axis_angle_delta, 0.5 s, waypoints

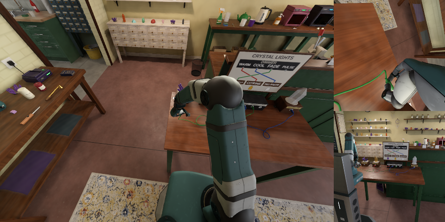R 545 226 875, 46 -43 -77, -19 80 -56, 2, tips 18 34 107, 18 57 108, 7 45 63. Base. Camera 13 192 1577, 60 16 -78, 25 -97 0

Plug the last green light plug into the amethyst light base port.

position: 4.2 0.1 -0.9; rotation: 0.37 -0.45 -0.81 0.1; gripper: 0.0; thumb: 0.1 0.4 -0.1; index: 0.1 -0.4 -0.2; middle: 0.0 0.0 0.0
base: 0.0 0.0 0.0
